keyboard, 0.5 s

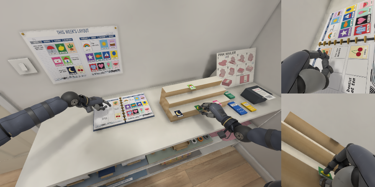R 370 528 436, -30 70 64, -21 -71 68, 1, tips 15 35 125, 16 58 126, 7 44 74, -10 40 66, -21 40 59. L -249 550 442, 2 100 3, -56 4 -83, 0, tips 33 -78 94, 29 -110 122, 6 -41 64, -10 -37 59, -22 -38 54. Base. Head -9 42. Camera 604, 0 67 74, 100 0 0

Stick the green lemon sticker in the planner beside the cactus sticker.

R> d1 r3 s4 x1 thumb 1 8 -2 index 1 -9 -2 middle 0 0 -2 ring 0 0 -2 L> a52 f5 w58
